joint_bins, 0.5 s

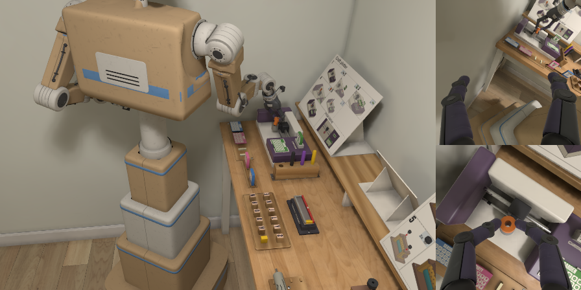R joints 20 -5 2 72 36 -63 79, 499 -334 916, 40 -18 -90, -43 -90 -1, 20, tips 0 -19 146, 0 18 146. L joints -43 4 15 117 -55 -8 113, 218 156 978, 62 -63 -46, -48 -77 41, 126, tips 0 75 146, 0 -74 147. Torso joints 701. Base. Camera -937 -727 1805, 73 36 -58, 44 -90 1

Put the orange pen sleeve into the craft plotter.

90 117 127 148 112 197 141 11 128 131 126 128 125 125 128 128 128 128 128 128 128 255 128 128 128 128 128 128 128 128 128 128
